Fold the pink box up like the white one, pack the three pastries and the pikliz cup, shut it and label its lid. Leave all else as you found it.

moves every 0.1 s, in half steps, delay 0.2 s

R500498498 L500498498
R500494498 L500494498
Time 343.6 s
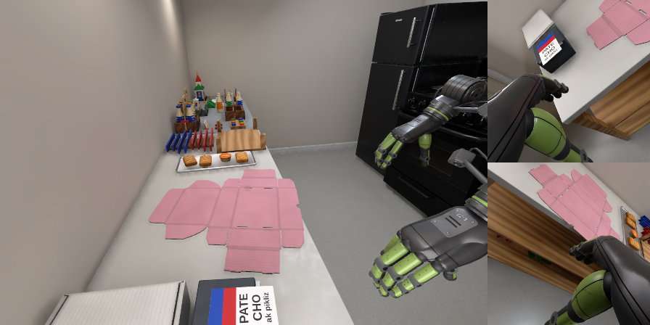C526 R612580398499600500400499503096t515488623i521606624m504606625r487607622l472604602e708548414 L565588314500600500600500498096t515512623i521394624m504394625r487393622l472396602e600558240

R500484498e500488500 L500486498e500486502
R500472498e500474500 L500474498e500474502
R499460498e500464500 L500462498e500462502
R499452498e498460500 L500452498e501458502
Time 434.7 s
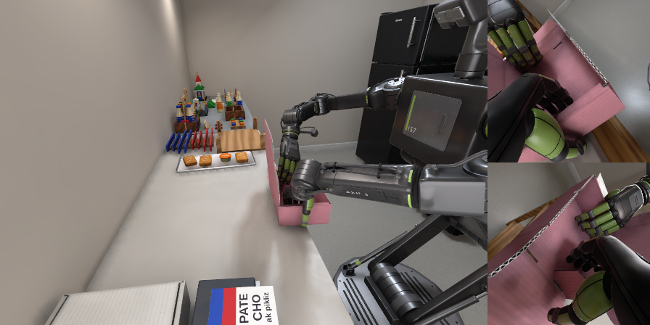C526 R533608441463593496512500401072t515503625i521590625m504590626r488591621l472592608e590565526 L538616388499600501495501400052t515487624i521420625m504420625r487419621l472417609e588549317

R494436507505486479500 Li500505501
R499434506501490478500
R503450503498496483500 Lm499495502
R510472502495502488500 Li500504500
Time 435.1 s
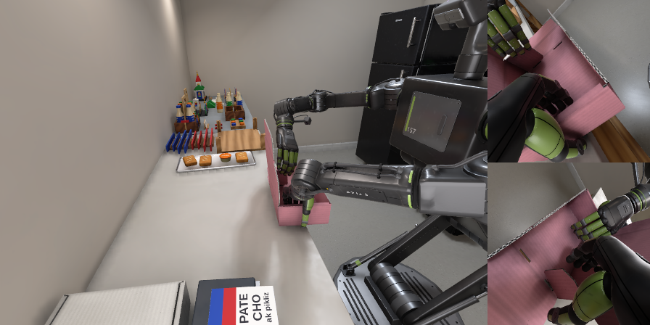C526 R533598442474596494522500402072t515503625i521590625m504590626r488591621l472593608e586561523 L538615388499600501495501400052t515487624i521420626m504420625r487419621l472417609e589549316

R516488502491508494500
R524494504484516496500
R532496504477522494500 Lm500498501
R538496505475524494500
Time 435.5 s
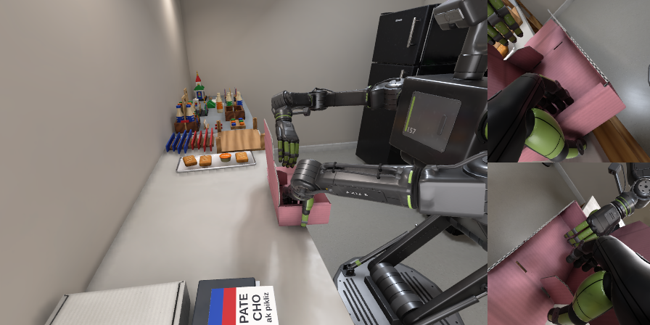C526 R536593443481598489519493402072t515503625i521590625m504590626r488591621l472593608e586559523 L538615388499600501495501400053t515487624i521421626m504418626r487419621l472417609e589549316

R538496505475524494500 Li499503499
R538496503473524493500 Lm500499501
R538496503473524491500e556496539
R538496503475524492500
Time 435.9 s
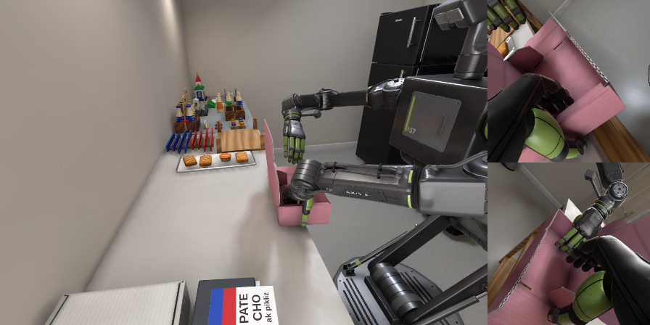C526 R544593444482595474500474404072t515503625i521590625m504590626r488591621l472593608e597562533 L538616388499600501495501400053t515487624i521421625m504418625r487419621l472417609e589549316

R538496503475526494500 Li500501500
R538496503475526494500 Lm500500502
R536496503475524494500
R529498501481518495500
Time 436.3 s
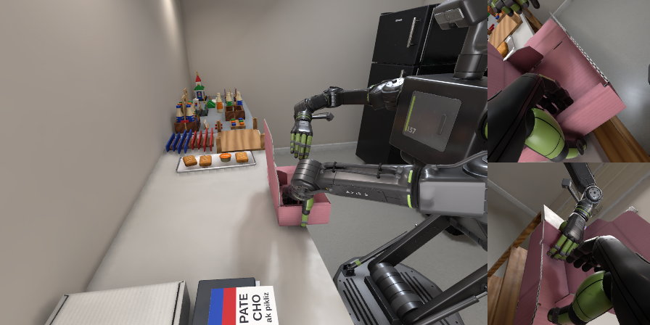C526 R552592445481589460480456412072t515503625i521590625m504590626r488591621l472593608e610561541 L538616388499600501495501400052t515487624i521421625m504418625r487419621l472417609e589549316

R518500500486512497500 Li500500501
R509500498
Li500499500m500501501
Lm500501501
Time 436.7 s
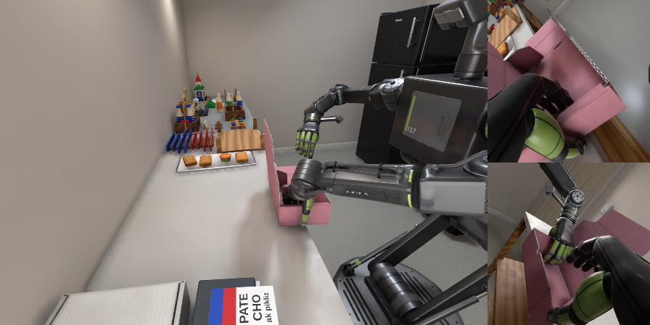C526 R557591445478584450469446422072t515503625i521590625m504590626r488591621l472593608e619559546 L538615388499600501495501400052t515487624i521422625m504418625r487419621l472417609e589549316

Li500499500
R500498498 Li500498500m500502501
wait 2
R501498496 Lm500503501
Li500497500
hold
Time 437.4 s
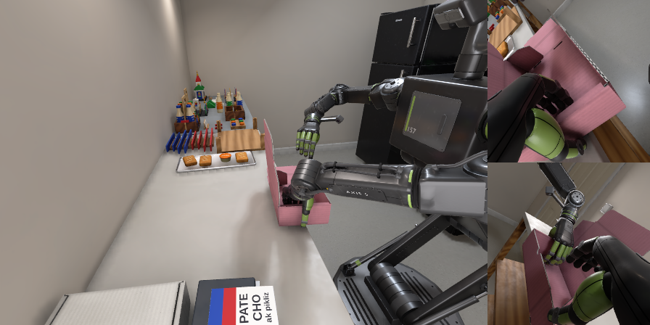C526 R557591445478584451469446422072t515503625i521590625m504590626r488591621l472593608e620558546 L538616388499600501495501400052t515487624i521421625m504418625r487419621l472417609e589549316

hold
R505516497496498499500 Li500497501m500504502
R507534498494496499500
R500546498497490497500
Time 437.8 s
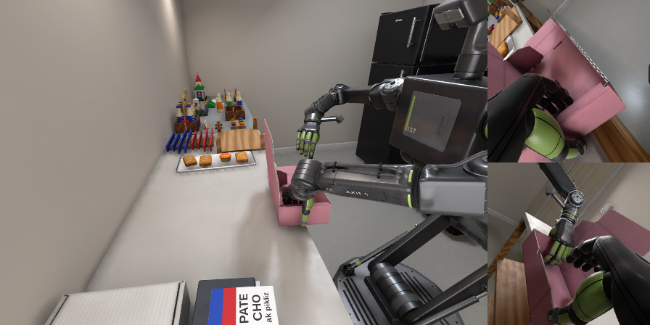C526 R557591445478584450469446422072t515503625i521590625m504590626r488591621l472593608e620558546 L538616388499600501495501400053t515487624i521420625m504418625r487419621l472417609e589549316

R489546495500486500500
R466534489500486500500 Lm500504501
R446520485500488500500
R436510474500486498500e438534460
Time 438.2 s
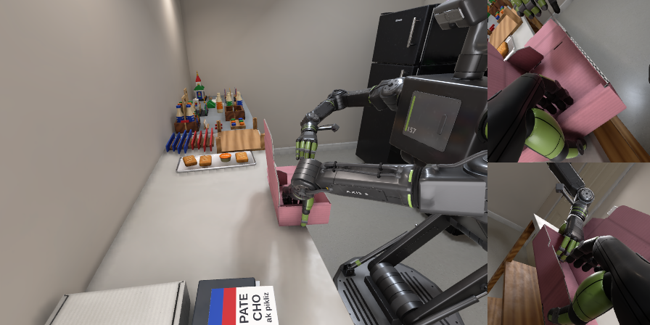C526 R557601444483583447475444421072t515503625i521590625m504590626r488591621l472593608e619565544 L538615388499600501495501400053t515487624i521419626m504419626r487419621l472417609e589549316

R439508462500484498500e430530452 Lm500504500
R453506441501482496500t498501499 Li501499499
R474508423499480494500
R501504420499480494500
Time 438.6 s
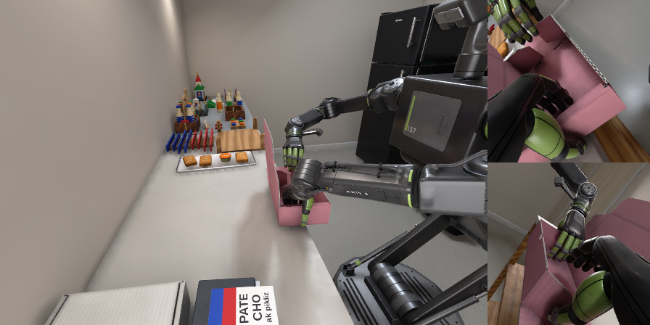C526 R544604438491583445483444419073t516502625i521590625m504590626r488591621l472593608e606573536 L538615388499600501495501400053t515487624i521419626m504419626r487419621l472417609e589549316

R526504428499482494500t499502500
R540502446499484496500 Li500500501
R544500464499488496500e490502489
R530500481t501502501 Lm499505501
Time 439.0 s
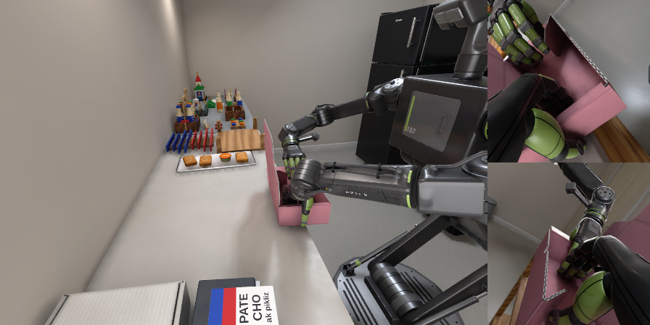C526 R546605422504583444492444417073t514502624i521590625m504590626r488591621l472593608e594578524 L538616388499600501495501400053t515487624i521419625m504419625r487419621l472417609e589549316

R508492494500500500500 L504518491
R491466504501510504500 Li500501500
R479438511500522508500t502502500
R475428517501526511500t502501500
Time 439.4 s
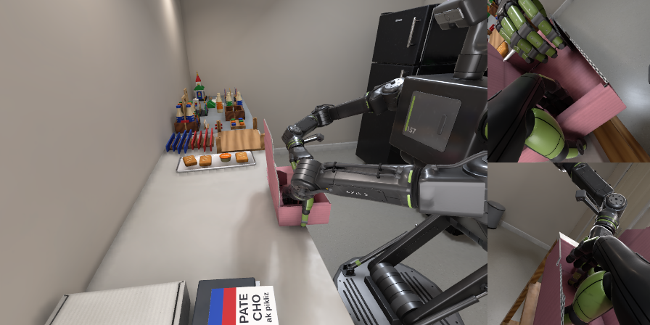C526 R550604419506583444494445417071t514504625i521590625m504590626r488591621l472593608e593578522 L538616388499600501495501400053t515487624i521419626m504419625r487419621l472417609e589549316

R480434522501522511500
R488454538498514508500t501499500e523466532
R498474557497508503500t500499500
R507486578496506501500 Li500501500
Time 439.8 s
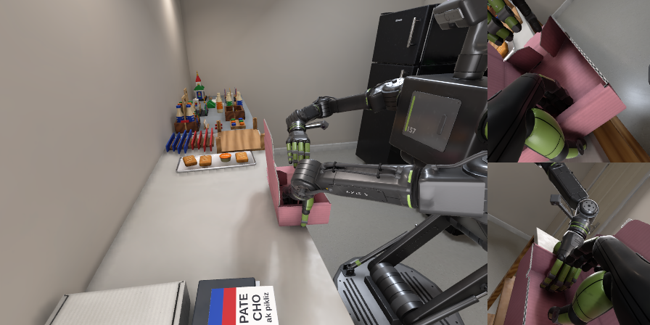C526 R545590424490583445485444419070t515505625i521590625m504590626r488591621l472593608e594570528 L538616388499600501495501400053t515487624i521419625m504419625r487419621l472417609e589549316

R512492594494502501500
R512498600494502501500 Li501502500
R512504602494502501500
R511520597494500501500e564482532 Lm500505500
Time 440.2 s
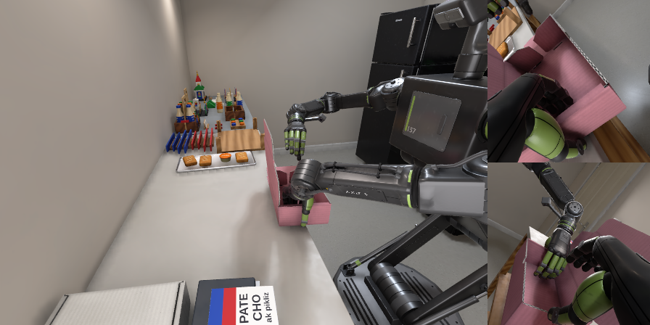C526 R546587442487580442482441421071t515504625i521590625m504590626r488591621l472593608e606567538 L538616388499600501495501400053t515487624i521419625m504420625r487419621l472417609e589549316

R510536593494498501500e550482523
R509548589496498501500
R507554586496496501500
R508558584496496501500e524520502 Lm501504501
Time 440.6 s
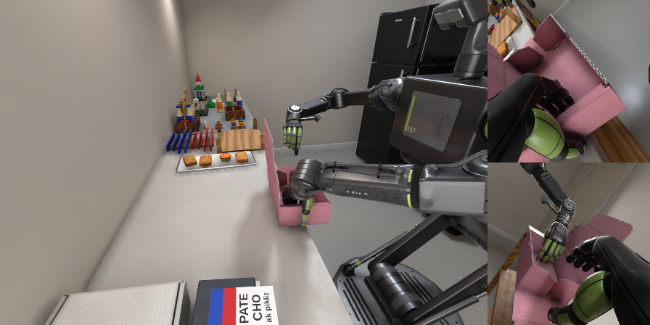C526 R548593464486577438483437424071t515504625i521590625m504590626r488591621l472593608e620563545 L538616388499600501495501400052t515487624i521419625m504420625r487419621l472417609e589549316

R508556582496498501500e523534498
R507550570496498499500e516538494
R505538553498498500500e506530493 Li499502501
R503522528e503520495 Lm500503501
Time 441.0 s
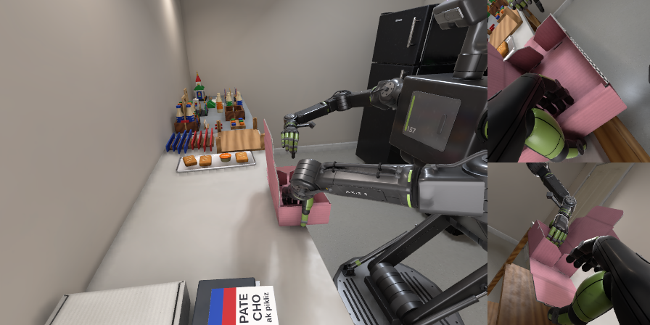C526 R550605482487575435485434427071t515504625i521590625m504590626r488591621l472593608e626566546 L538616388499600501495501400052t515487624i522419625m504420625r487419621l472417609e589549316

Li499502500
hold
hold
R500532500496500501500t500504500i500495500m500495500r500495500l500495501e499534487 L504524491m501502500
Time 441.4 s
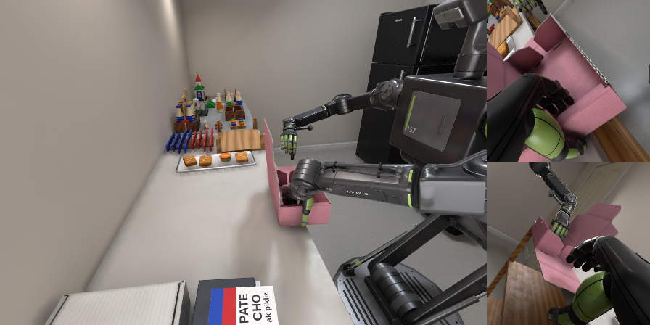C526 R551609488487574434485433427071t515504625i521590625m504590626r488591621l472593608e627571545 L538615388499600501495501400052t515487624i521419626m504420626r487419621l472417609e589549316

R499568504491502502500e500570473 L504526491
R501590506489504501500t500504500i500498500m500499500e502592459
R499590506491504502500t500514499i500494500m500497499e500594449 Li499502500
R499574494491502502500t500504500i500497500m500498500e498576450 Lm500501501
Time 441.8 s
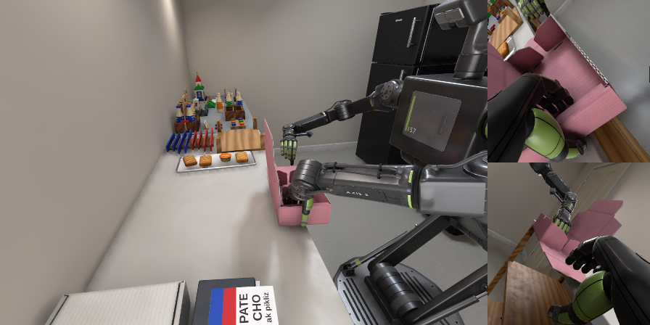C526 R550618489486571431485430430064t516507625i520586625m504586626r488586621l472588609e627578542 L538616388499600501495501400052t515487624i521420625m504421625r487419621l472417609e589550316

R501552480493502502500t499497500i501501500m500499500e498556458
R501530455496500501500e504544466 L503526488m500500501
R501514430498500501500t500496500i500502500
R500500416498500501500
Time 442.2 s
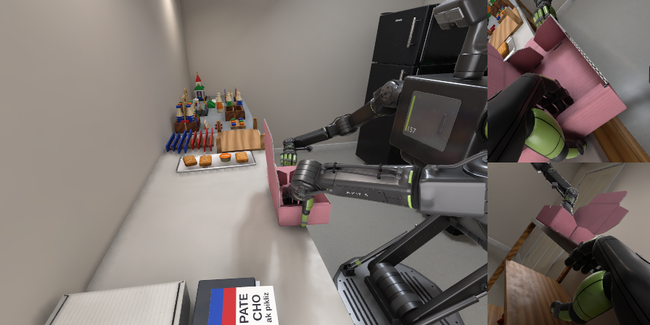C526 R551633487483566427485425435059t515511625i521584625m504585625r488586621l472587609e627595532 L538616388499600501495501400052t515487624i521420625m504421625r487419621l472417609e589550316

R498488415498498501500 Lm500499501
R497468427498494500500 Li499503501
R497448444500492500500
R495426464500488500500e480476516
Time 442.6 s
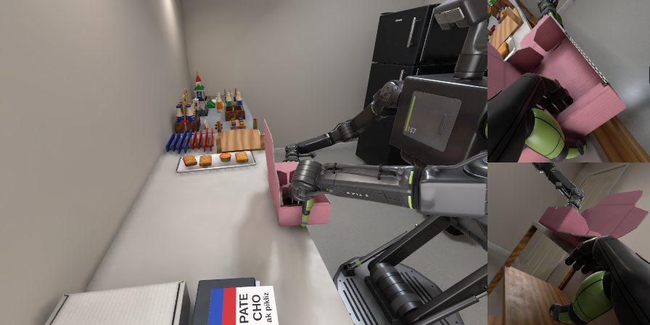C526 R551633469484565425487424437061t515509625i521585625m504585625r488586621l472588609e629601527 L538616388499600502495502400052t515487624i521419625m504421625r487419621l472417609e589550316

R494412476500484500500m501501500
R492408475504484499500 Lm501499501
R495410464506484499500
R494418449508488500500m500502500
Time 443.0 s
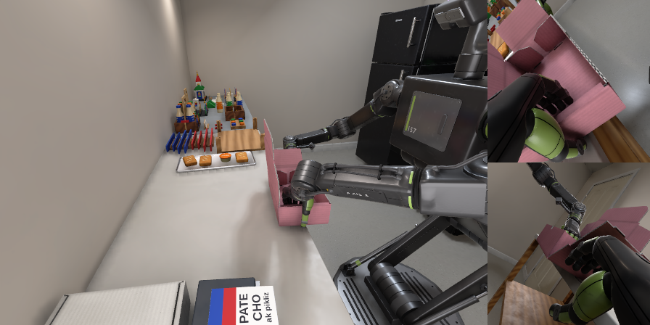C526 R550616462492565424493424435061t515509625i521585625m504584625r488586621l472588609e625598529 L538616388499600502495502400052t515487624i521419626m504420625r487419621l472417609e589550316

R495428435508490500500m500503500e457480498 Li499504500
R495444427e459488490 Lm500498501
R496464425502498500500
R495486429m499500500
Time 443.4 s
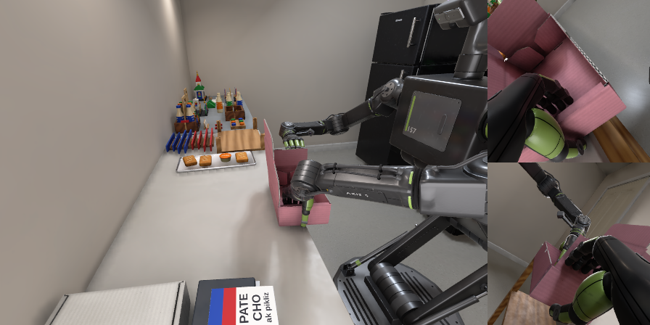C526 R550600450499569428499428431061t515509625i521584625m505586625r488586621l472588609e616592530 L538616388499600502495502400052t515487624i521419626m504420625r487419621l472417609e589550316

R495504439i500504500
R497508464500500500500 Li499504500
R499504487
Ri500499500 L504526493m500497502
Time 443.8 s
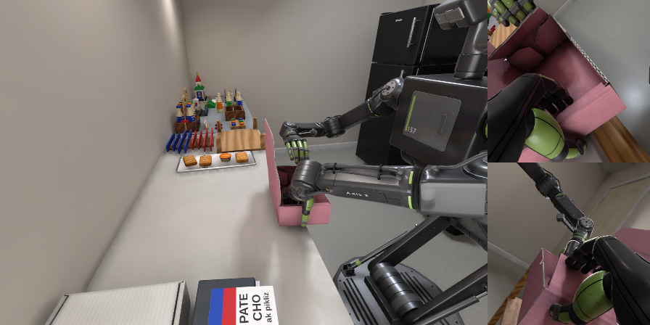C526 R549597437499570428499428430062t515508624i521585625m504585625r488586621l472588609e609594525 L538616388499600502495502400052t515487624i521419625m504420625r487419621l472417609e589550316

Ri500499500
R499502496502500500500i500495500m500495501r500495500l500494500 Li499504500
R499508494515500499500 Lm500496502
R499514494529500499500i500495500m500495500r500495500l500495500 Lm500495502
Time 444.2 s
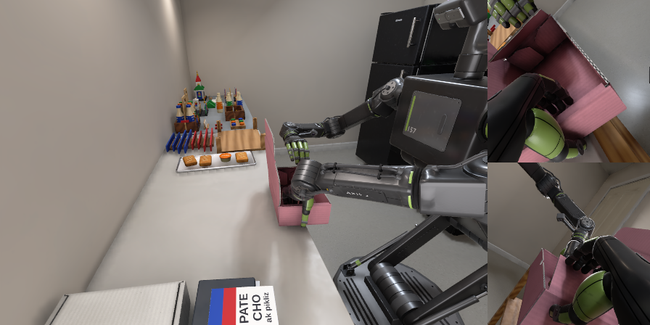C526 R549597437499570428499428430062t515508624i521585625m504585625r488586621l472587609e609594524 L538616388499600502495501400052t515487624i521420625m504421625r487419621l472417609e589550316

R497514495531500499500i500495500m500494499r500495500l500495500
R497510495525500500500i500495500r500495500l500495500
R499510498523500499500i500495500m500495500r500495500l500495500
R499510498523500499500i500495500m500495500r500495500l500495500 Lm501495502
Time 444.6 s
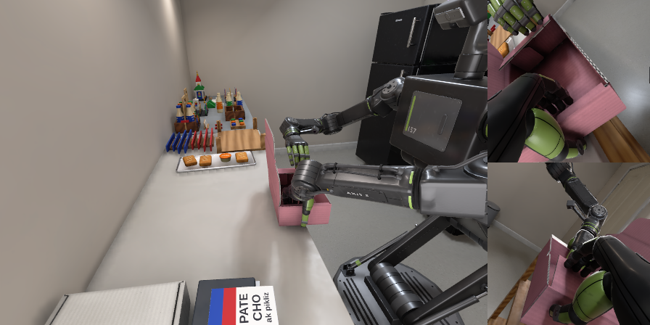C526 R549600436499581442499442419057t515508624i521578625m504581625r488578621l472579609e605590525 L538616388499600502495502400052t515487624i521419625m504420625r487419621l472417609e589550316

R499512496523500499500t500499500i500495500m500495500r500495500l500495500
R499514496523500499500i500495500m500495500r500495500l500495500
R499514496523500499500t500509499i500497499m500499499r500498500l500499500e478478497 Lm500494502
R499518496525500498500l500501500
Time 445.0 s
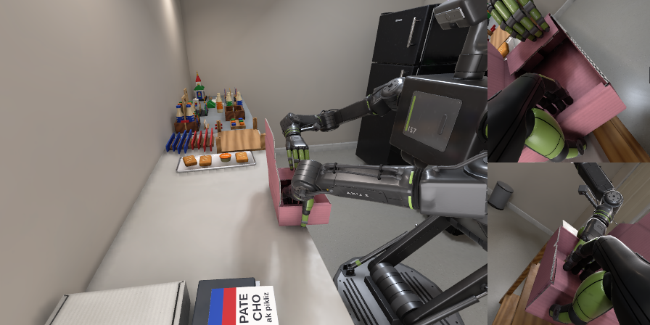C526 R549603436500590456499456410052t515508625i521573626m504577625r488572621l473572609e602586525 L538616388499600502495502400052t515487624i521419625m504420625r487419621l472417609e589550316

R499528498530500495500t500507500l500502500 Li499505500
R499534498532498494500r500499500
R498532500531498493500t500505500i500494500m500496500l500498500 Li500506500m501494503
R498524501524500494500l500496500
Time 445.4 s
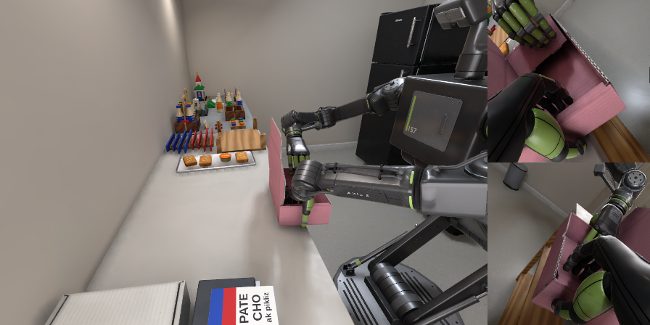C526 R549607436501597475499475403043t515516624i521572625m504576624r488572621l473573609e596582524 L538616388499600502495501400053t515487624i521419625m504420625r487419621l472417609e589550316

R497518503518500494500t500504500i500494500m500496501l500495500
R499512504511500497500t500504499i500494499m500496500l500495500
R499508504507500498500t500504500m500496500l500496500
R501506506t500505499i500494499m500496499l500497500
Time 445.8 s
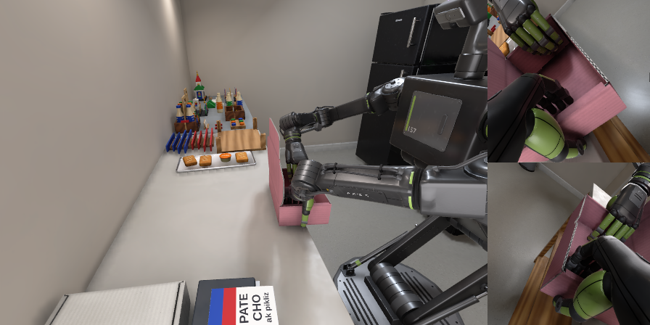C526 R549612437506599491498491400034t516521624i521568625m504572625r488571621l473568609e591580520 L538616388499600502495502400052t515487624i521419626m504420625r487419621l472417609e589550316

R500502508498498500500t500505500i500494500m500497500r500499500l500497500 Lm500493503
R500500510494500499500t500506499i500493499m500497500
R499500512494500499500t500506499i500491499m500496500l500499500 Li499506499
R501500515494500501500t500507498i500490498m500494499r500499500 Lm499493502
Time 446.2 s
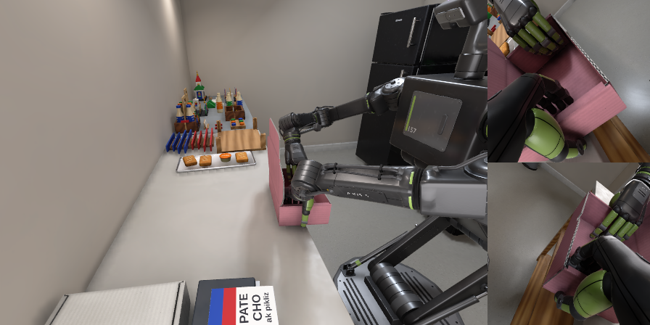C526 R549613438507599491499491400025t516527623i521566625m504568625r488571621l473564609e591580520 L538616388499600502495502400052t515487624i521419626m505420625r487419621l472417609e589550316

R502502517496500501500i500488497l500498500
R502504517496500499500t501506499i499487497m501493498r500499500
R501504513498500500500t501506498i499486496r500499500 Li500502501m499497503
Rt501508498i499486496m501493498r500498500l501497499 Li500501501m499499503
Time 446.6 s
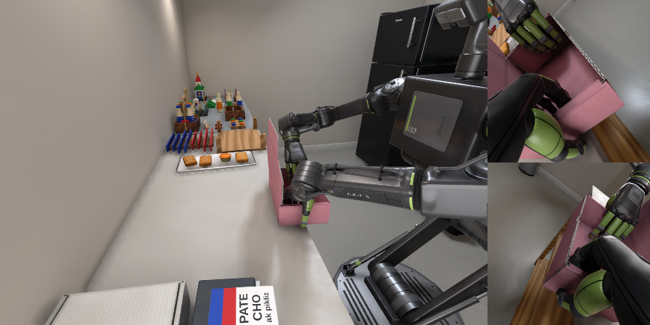C526 R549612439507599487499487401021t516531623i521566626m504568626r488570621l472565610e593580522 L538616387498600502495502400053t515487624i520423625m504416625r487419621l472417609e589550316

Rt501509498i500485496 Li500500501m499500503
Rt501510497m500493497r500498500 Li500499500m499501502
Rt501511497i499485495m500492497 Li500498500m499502502
Rt501512497i499484495r500498499 Li501497500m499503502
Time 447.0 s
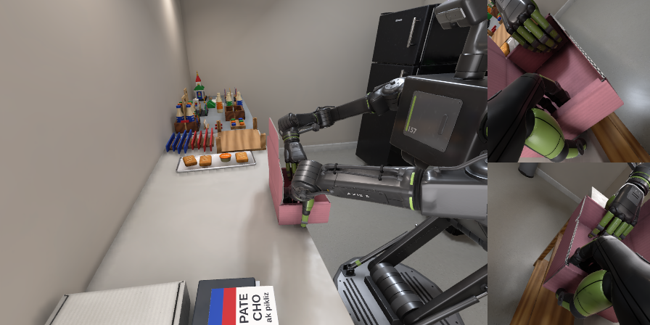C526 R549612439507599486499486401020t516531623i521566626m504567626r488568621l473564609e594581522 L538616387498600502495502400053t515487624i520424626m504415626r487419621l472417609e589550316

Rt501513496m500492497r500498499 Lm499504502
R500500502500500500500t501514496i500483495 Li501496500
Rt501515495i499482494m500491497 Li500496500m499505502
Rt502517494 Lm499505502
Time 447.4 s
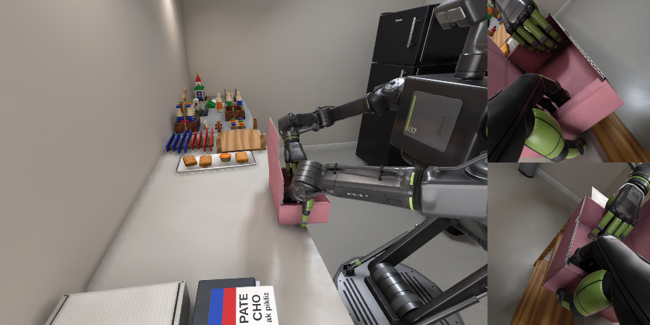C526 R549612439507599486499486401020t516531623i521565626m504566625r488567621l473564609e594581522 L538616387498600502495502400053t515487624i521422625m504416625r487419621l472417609e589550316

Rt502518494l500498500 Li500497500m499505502
R500500500t502518493i499481493 Lm500506501
Rt502519493m501491496
Rt502523491i500478492m501488496r500498500l500497500
